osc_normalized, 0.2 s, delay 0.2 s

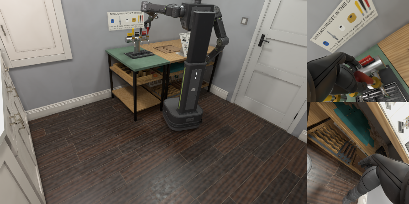R 164 -299 660, -7 -19 -98, 99 13 -10, 81, tips 13 -10 103, 18 89 104, 3 90 105, -11 90 102, -24 88 86. L 576 343 1080, 0 0 -100, -84 -54 0, 37, tips 12 -14 104, 20 -64 105, 5 -64 105, -8 -33 56, -18 -33 50. Base. Camera -1683 953 1515, 80 -26 -55, -28 -96 5

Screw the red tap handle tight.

[0.000, 0.000, 0.000, 0.000, 0.000, 0.000, -1.00, 0.000, 0.000, 0.000, 0.000, 0.000, 0.000, 0.000, 0.000, 0.000, 0.000, 0.000, 0.000, 0.000, 0.000, 0.000, -0.010, 0.004, 0.000, 0.000, 0.000, 0.000, 0.36, 0.000, -0.008, 0.000, 0.000, 0.016, 0.000, 0.000, 0.014, 0.000, 0.000, 0.000, 0.000, 0.000, 0.000, 0.000, 0.000, 0.000, 0.000]
